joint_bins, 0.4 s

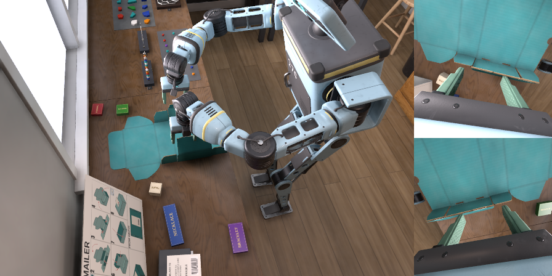R joints 93 22 -77 77 72 -91 -39, 575 -126 152, 6 0 -100, 100 2 6, 76. L joints 99 18 -87 75 78 -86 -32, 569 83 152, 7 1 -100, -100 -2 -7, 76. Torso joints 468. Base. Camera 662 831 1252, -14 -55 -82, -98 20 3

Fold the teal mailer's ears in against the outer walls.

123 139 132 163 138 114 151 213 123 125 127 158 136 127 161 255 128 128 128 128
